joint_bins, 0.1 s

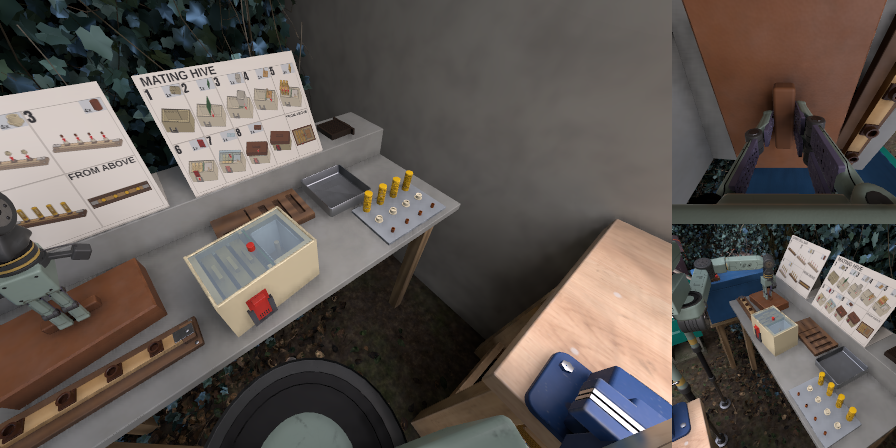R joints -94 104 92 91 84 92 65, 576 441 74, -7 14 -99, -88 -47 0, 23. Torso joints 618. Base. Camera 233 -21 548, 66 -18 -73, -26 -96 0

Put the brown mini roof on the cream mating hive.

128 130 126 127 126 130 129 44 128 128 128 128
